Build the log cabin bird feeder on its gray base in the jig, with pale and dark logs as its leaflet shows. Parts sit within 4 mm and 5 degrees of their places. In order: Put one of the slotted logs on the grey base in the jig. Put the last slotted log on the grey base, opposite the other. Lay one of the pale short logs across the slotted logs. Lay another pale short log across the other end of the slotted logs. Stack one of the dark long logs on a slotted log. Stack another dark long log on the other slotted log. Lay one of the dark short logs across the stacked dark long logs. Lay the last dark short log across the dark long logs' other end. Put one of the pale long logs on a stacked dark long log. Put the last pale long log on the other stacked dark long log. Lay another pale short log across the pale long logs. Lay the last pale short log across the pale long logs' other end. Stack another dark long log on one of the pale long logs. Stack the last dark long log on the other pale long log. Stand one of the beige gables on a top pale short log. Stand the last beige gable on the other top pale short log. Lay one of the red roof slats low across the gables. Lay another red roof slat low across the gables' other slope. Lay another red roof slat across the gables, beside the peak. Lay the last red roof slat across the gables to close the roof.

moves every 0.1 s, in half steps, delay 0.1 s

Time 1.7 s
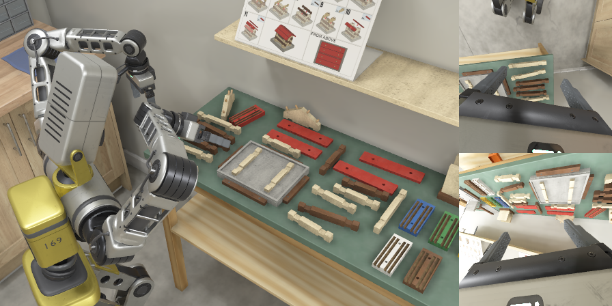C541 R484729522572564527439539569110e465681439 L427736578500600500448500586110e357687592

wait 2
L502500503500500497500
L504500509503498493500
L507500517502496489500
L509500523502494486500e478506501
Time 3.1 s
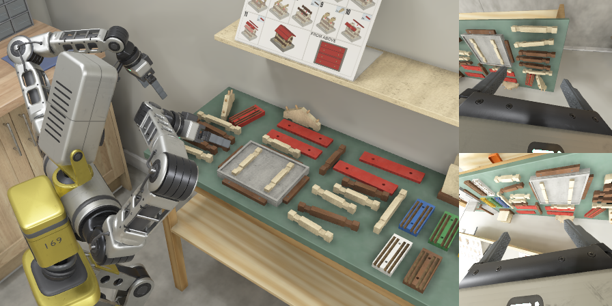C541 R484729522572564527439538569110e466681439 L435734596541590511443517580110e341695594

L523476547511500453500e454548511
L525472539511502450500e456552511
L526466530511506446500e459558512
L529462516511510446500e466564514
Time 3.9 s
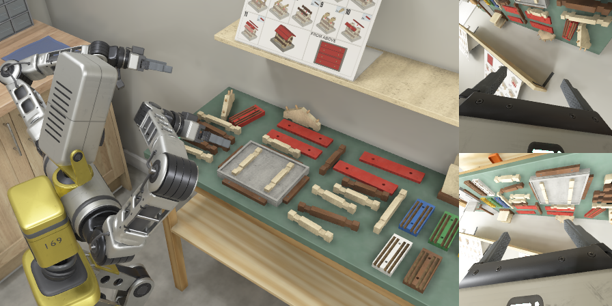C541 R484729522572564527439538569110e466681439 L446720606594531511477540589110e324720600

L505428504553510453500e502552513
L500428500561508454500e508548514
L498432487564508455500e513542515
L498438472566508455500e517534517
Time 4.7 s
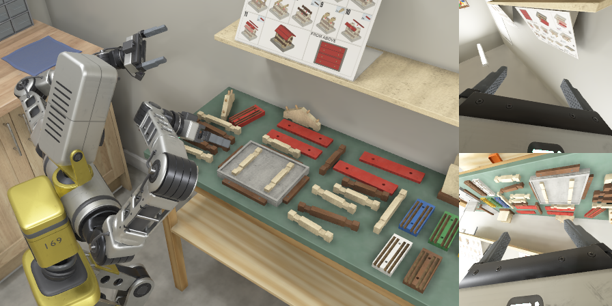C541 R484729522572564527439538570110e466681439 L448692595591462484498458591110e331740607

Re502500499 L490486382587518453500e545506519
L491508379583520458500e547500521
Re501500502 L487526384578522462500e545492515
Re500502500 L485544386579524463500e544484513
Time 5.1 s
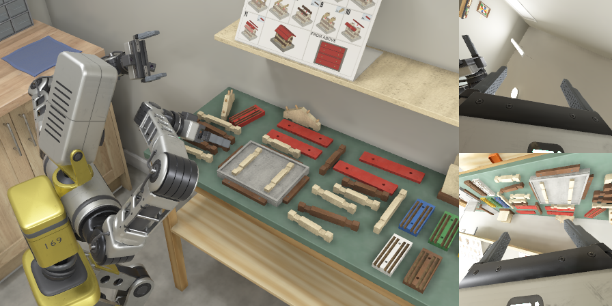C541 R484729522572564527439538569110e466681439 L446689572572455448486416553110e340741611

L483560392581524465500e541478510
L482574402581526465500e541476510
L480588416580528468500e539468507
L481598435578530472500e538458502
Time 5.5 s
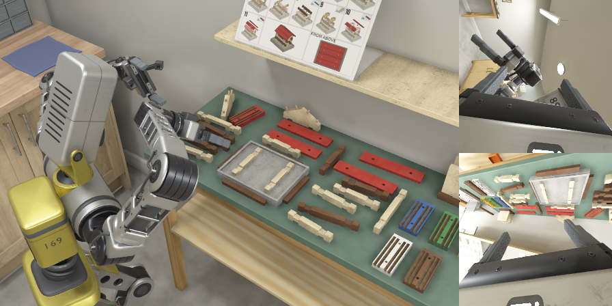C541 R484729522572564527439538569110e466681439 L442702548550481415465406501110e350737614

L480604455578530475500e532456500
L481606477578530479500e526458499
L482604495576530483500e524454495
L483598514571528486500e521456492
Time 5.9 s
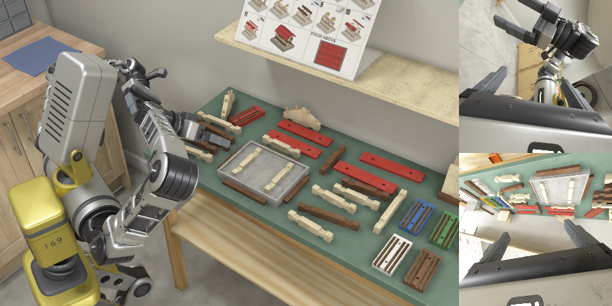C541 R484729522572564527439538570110e466681439 L438725538529527408443428461110e357728614

L483590532569526490500e515454490
L485580548566526493500e512452486
L486568556564524497500e510454486
L486556564560520499500e508458484
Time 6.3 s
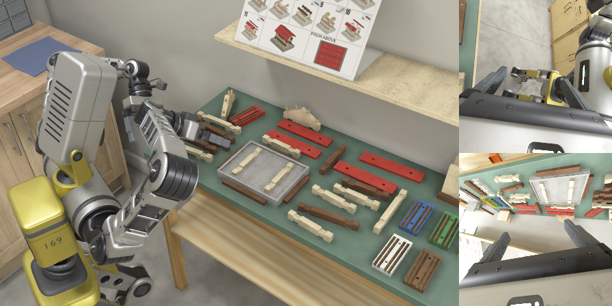C541 R484729522572564527439538569110e466681439 L434745544516569429427460444110e360718612

L487544568554518501500e504460485
L486532571550516504500e503462483
L487522568545514505500e501466484
L488514562541510506500e500470486
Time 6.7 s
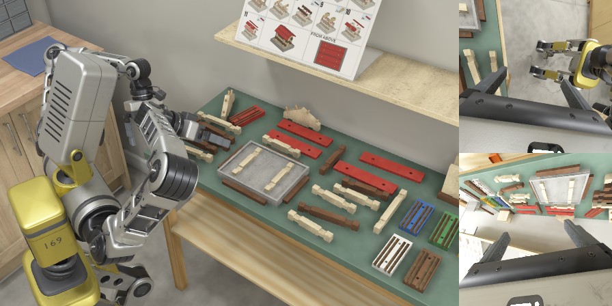C541 R484729522572564527439538569110e466681439 L431755559508592462419484444110e361710608

L487508558536508506500e500472486
L488504552531506505500e498478487
L491500543525506504500e497482490
L491498533520504503500e497484490
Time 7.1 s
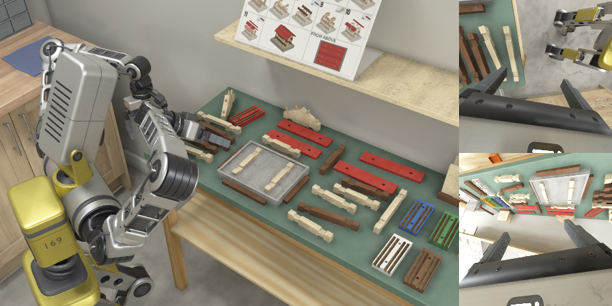C541 R484729522572564527439538569110e466681439 L429757572503599488416496446110e360704606

L493496525515502504500
L496498515510502503500
L500500507
hold
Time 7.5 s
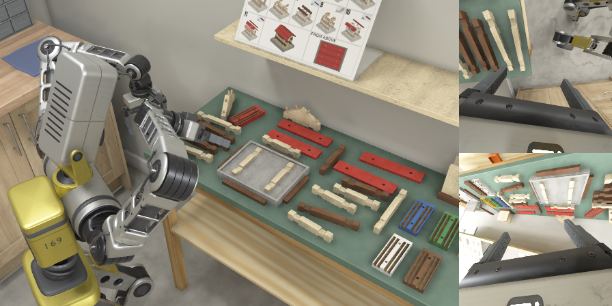C541 R484729522572564527439538569110e466681439 L427757578500600500414500448110e360702604

hold
hold
B500500497
B500500489
B500500479
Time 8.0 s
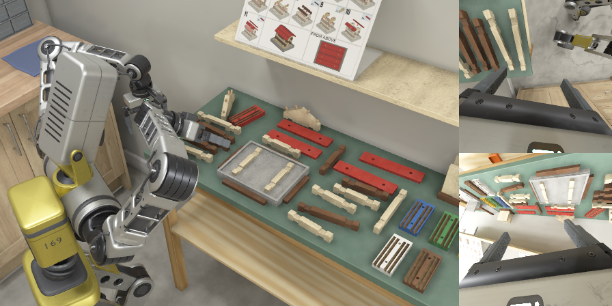C541 R484729522572564527439538570110e466681439 L427757578500600500414500449110e360702604

R500500497 B500500468
B500500458
B500500450
L502500499 B500500442
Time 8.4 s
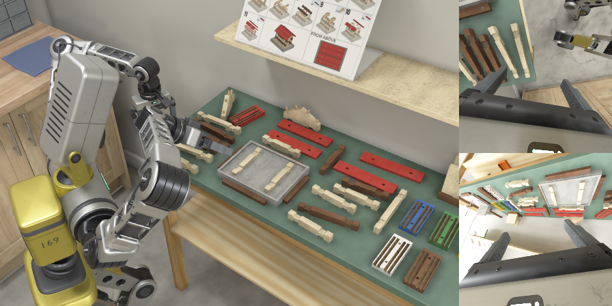C541 R486729512574564520446538575110e461681431 L436757573500600500410500457110e371702606

B500500435
B500500429
R500500497 B500500426
B500500423
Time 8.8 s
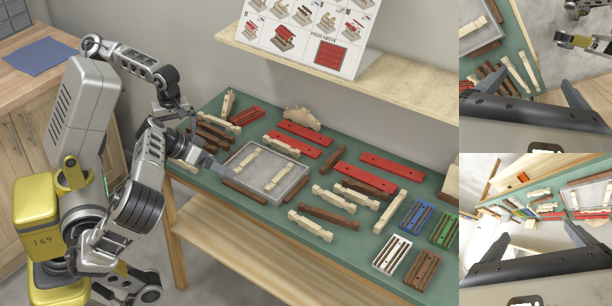C541 R489729491576564506462538584110e449681417 L452757561500600500403500475110e395702606

B500500422
B500500422
B500500424
B500500427
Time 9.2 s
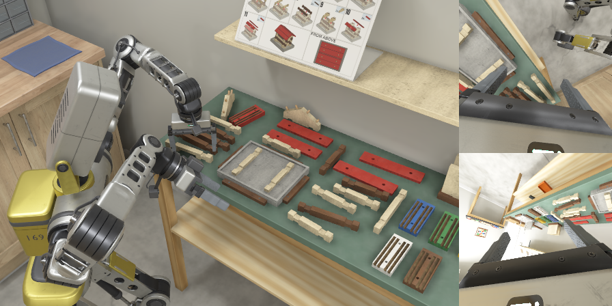C541 R487729466576564487483538591110e430681403 L467757543500600500400500499110e423702599

B500500432
B500500438
B500500445
R501500502 B500500453
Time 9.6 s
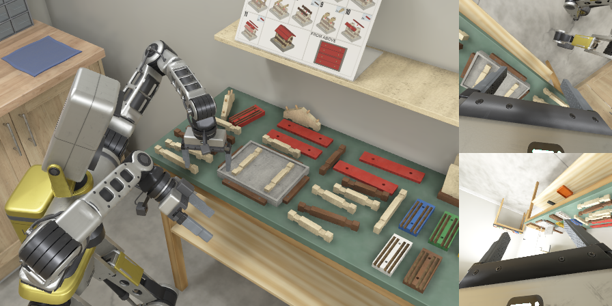C541 R481729444571564472502538592110e411681395 L477757524500600500402500520110e445702588

B500500463
B500500473
L498500501 B500500483
R500500503 L500500503 B501500493
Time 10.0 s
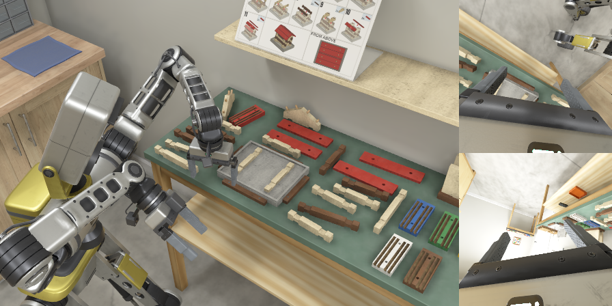C541 R475729433567564463513538591110e400681393 L481757512500600500405500531110e457702580

B508500499
R501500502 B520500501
B535500500
L503502498 B547500499
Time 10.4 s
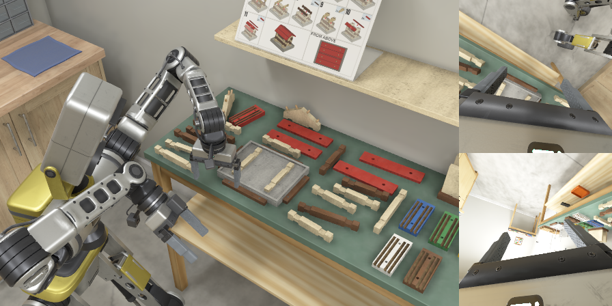C541 R477728431567564463514538591110e403681392 L484757510500600500405500533110e462702579

B555500499
B559500500
B559500500
B554500500
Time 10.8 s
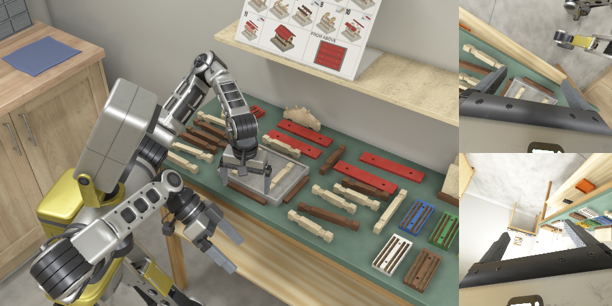C541 R500729423567564462514538591110e425681384 L506757503500600500406500533110e483702571

B546500500
B535500500
B522500500
hold
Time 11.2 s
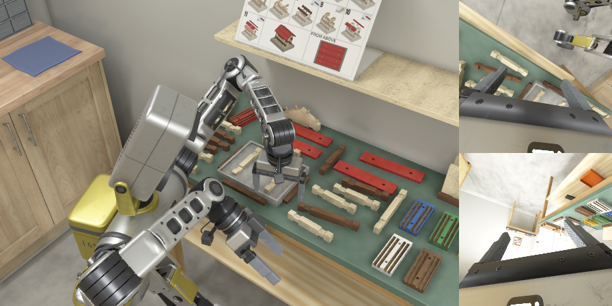C541 R520729416567565462514538591110e445681377 L527757496500600500406500533110e503702564

B501500504
B502500512
B505500521
R504502499500498500500 B508500529
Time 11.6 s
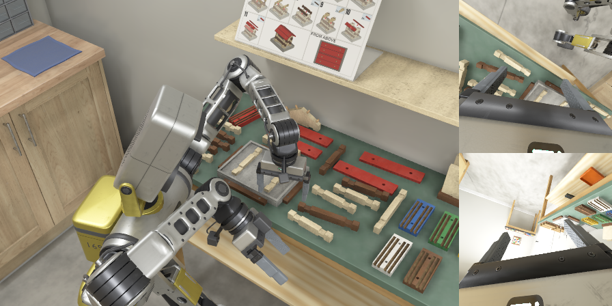C541 R522728417567564464513538591110e448681377 L528757497500600500405500531110e504702564

R501500502 B510500537
B512501544
L501500502 B514501551
L500500503 B516501557
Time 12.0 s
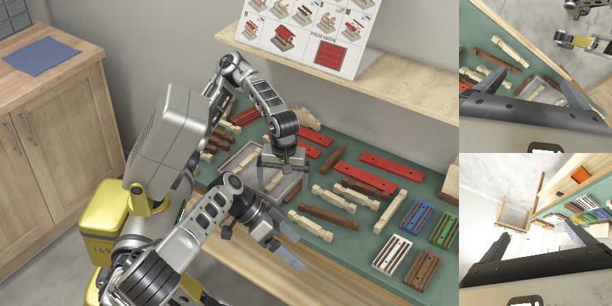C541 R532729427571564472502538592110e463681378 L529757506500600500402500521110e497702571

B517500563
B518501567
B519501572
B520502575
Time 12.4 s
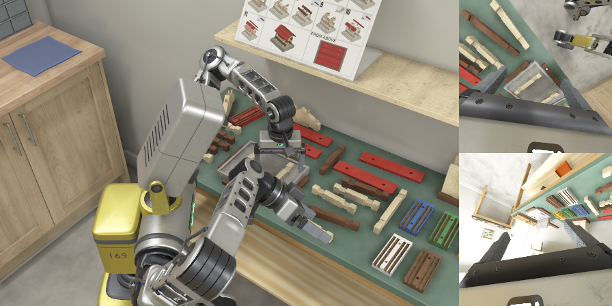C541 R546729445575564486485538591110e487681384 L527757522500600500400500502110e484702580

R501500502 B520502578
B520502580
R498500501 L498500501500498500500 B521501582
B521501582
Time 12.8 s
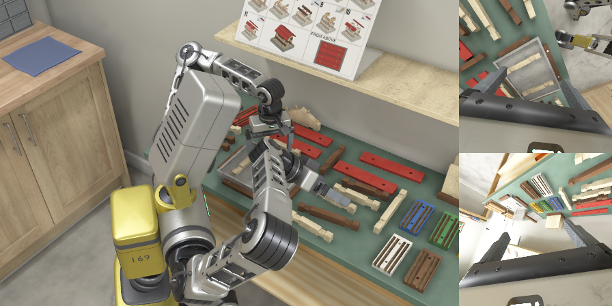C541 R557729472577564504463538585110e514681398 L521757542500600500402500478110e465702588

B521501580
B521502579
B520502577
B519501574
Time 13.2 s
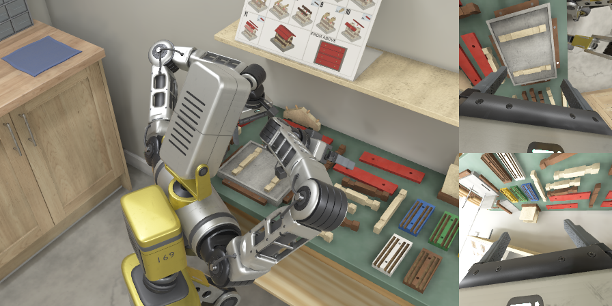C541 R562729501573564523444538573110e539681419 L510757561500600500411500454110e444702591

L500500500 B518501569
B517501565
B516501560
B514501554
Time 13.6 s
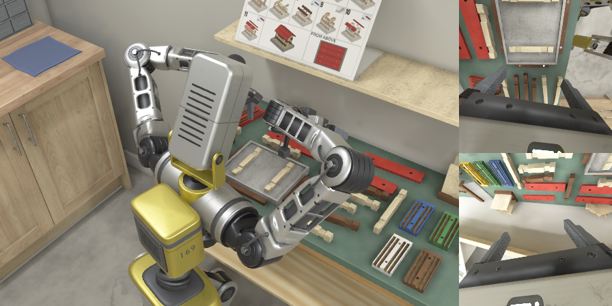C541 R561729527567564538429538559110e555681442 L496757574500600500423500436110e426702590

B512500547
B510500540
L502500499 B509500532
R502500499 B507500524
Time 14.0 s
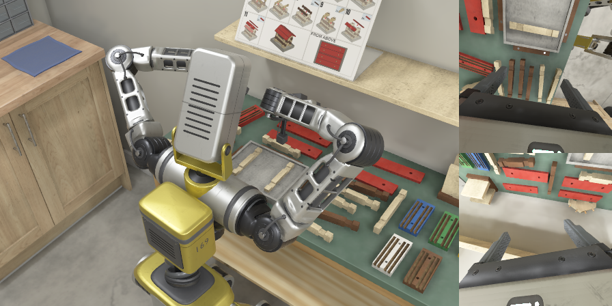C541 R556729544560564547421538548110e563681460 L486757581500600500434500425110e414702586

B504500517
R502500496 L502498499500502500500 B502500509
hold
hold
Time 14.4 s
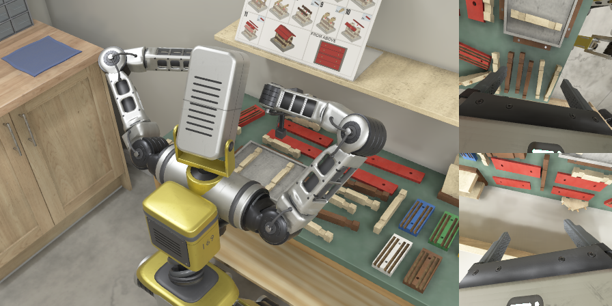C541 R554729550557564551419538544110e566681466 L482757583500600500438500422110e410702585

hold
hold
R489500505503502508500 L499498513e497512507
R475504510509506516500 L496500530e498524514
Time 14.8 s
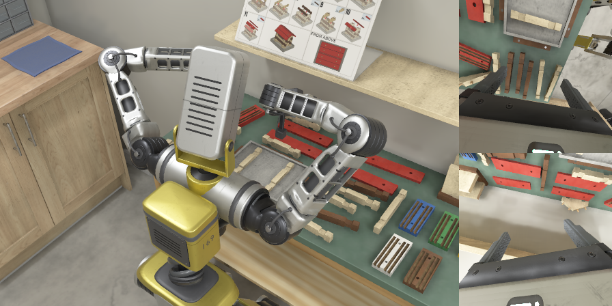C541 R554729550558564551419538544110e566681466 L482757583500600500437500422110e410702585

R461516518512508528500 L493514549502498499500
R446528524517512537500 L493530566502498499470
R438538527518516543500 L492542579502498499500
R433542530516516547500 L490548586502496499460
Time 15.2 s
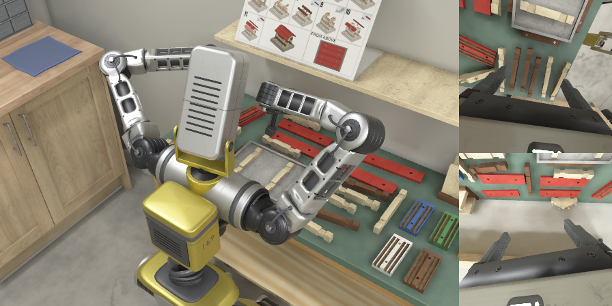C541 R546732554548570554416517552110e566682470 L481760593501600500438501422103e409707588

R430542530516518550500e498508538 L489550589502496499468
R430542530514520551487e495508538 L491552587502498499465e505544521
R428542529511520551500e494512541 L491556587500498500500
R428542529509520550480 L491558585500496500500
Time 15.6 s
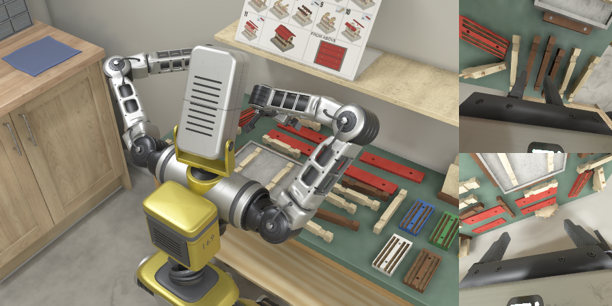C541 R531741560528577557425480563103e565684479 L479770612501600501440501420028e409715592

R429540528507520551500 L493556576501498502500
R432540528503520552485 L495554565501498502500
R432540528500522552500 L497548544
R429540528500522552486 L499538523500500500500
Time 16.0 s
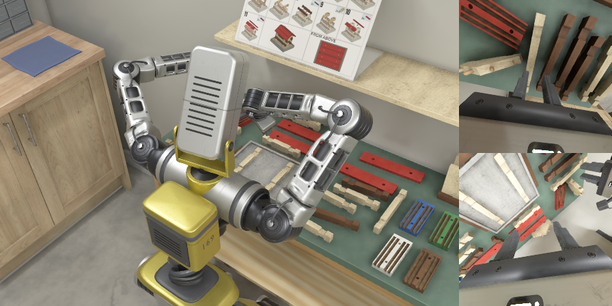C541 R515750567507581558450452572068e565688489 L477783629500600500441500419028e414721595

R428540526497522551500e492526545 L499522508
R431540527494522551485e491530546
R431538527491522550500e492536547
R431540527489520550489e492542547
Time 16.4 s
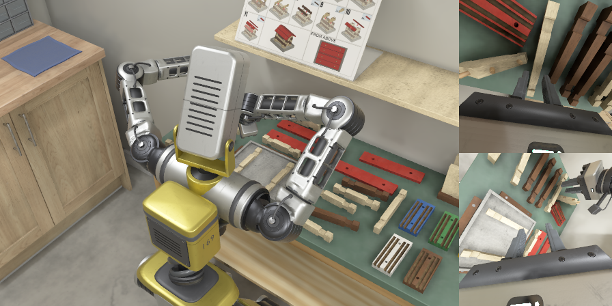C541 R500759573485581557484441579039e563694500 L477789632500600500441500419028e415723596

R431540527485520548500
R431540527483520549500
R430540525480520548500
R432540526477520548500
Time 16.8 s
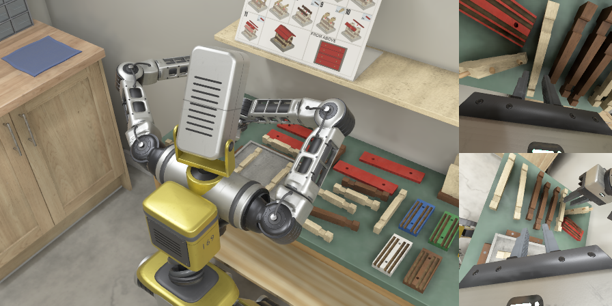C541 R484768579464577552518451585028e561705511 L477788632500600500441500419028e415723596

R432538526476518546500
R434538525476516546500
R436538523477514543500
R443540520478512538500
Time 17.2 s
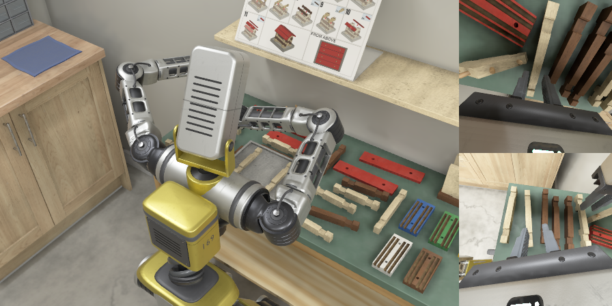C541 R469777585444569545544478587028e557720520 L477788632500600500441500419028e415723596

R460540513484508526500
R479536508492504516500
R492522503
R498508501
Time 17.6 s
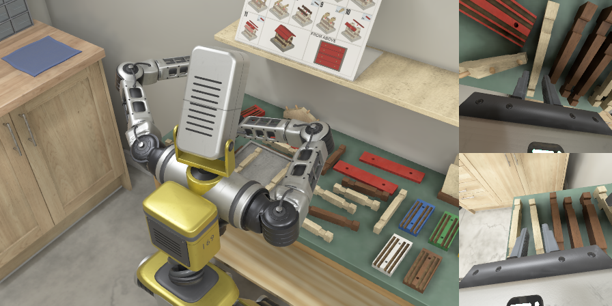C541 R460785588433562541552499586028e554734525 L477788632500600500441500419028e415723596

hold
hold
R500508500
R500516500
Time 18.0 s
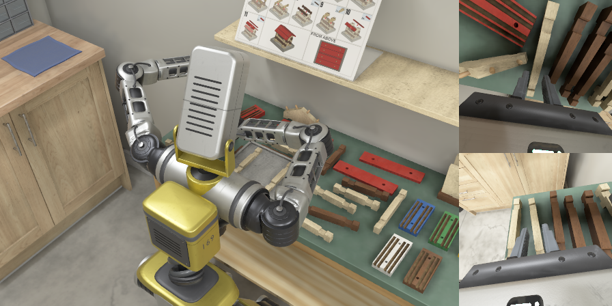C541 R460786589433561541552500586028e554735525 L477788632500600500441500419028e415723596

R500522500
R502526499
R500526500
R500524500e497510502
